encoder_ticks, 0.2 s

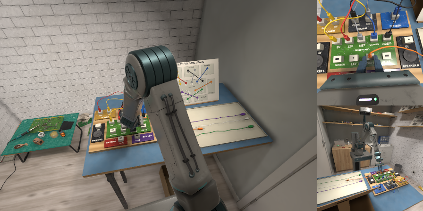R joints -14 34 4 123 56 -17 -39, 580 112 882, 55 -5 -83, -7 -100 1, 21. Torso joints 533. Base. Head -16 43. Camera 3 127 1550, 71 -20 -68, -28 -96 0
1894,2438,2096,3450,2689,1857,1608,21,533,0,0,2048,1865,2535

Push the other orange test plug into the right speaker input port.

1833,2429,2023,3450,2657,1893,1658,21,533,0,0,2048,1865,2535
